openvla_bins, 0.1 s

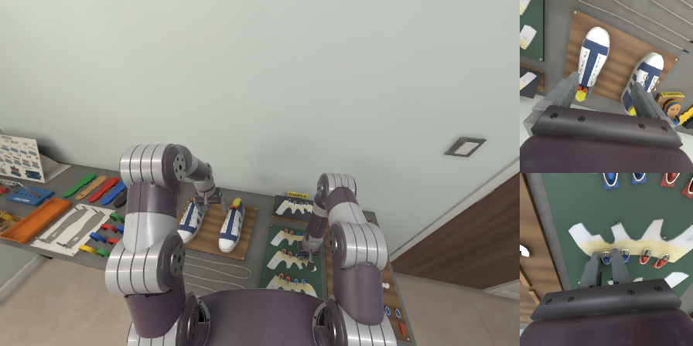R 215 403 834, 0 72 69, -100 2 -1, 22. L -203 159 753, 0 72 69, -100 -1 2, 94. Base. Camera 886, 0 -72 -69

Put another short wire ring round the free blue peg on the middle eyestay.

128 128 128 128 128 128 59 128 128 128 128 128 128 255 128 128 128
